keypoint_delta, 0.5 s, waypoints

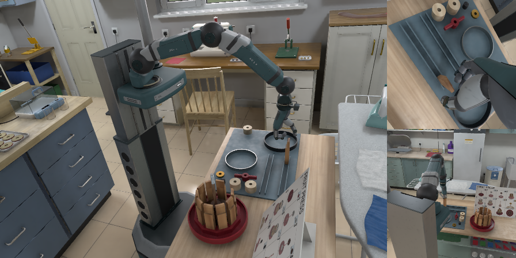R 334 759 1074, 60 80 -6, -79 60 9, 17, tips 15 37 124, 23 69 92, 5 69 98. Base. Camera 1699, -7 53 85, 99 14 0

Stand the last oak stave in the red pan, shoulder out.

R500535499497504500504498499t501503499i500500500m500501500 B500500500
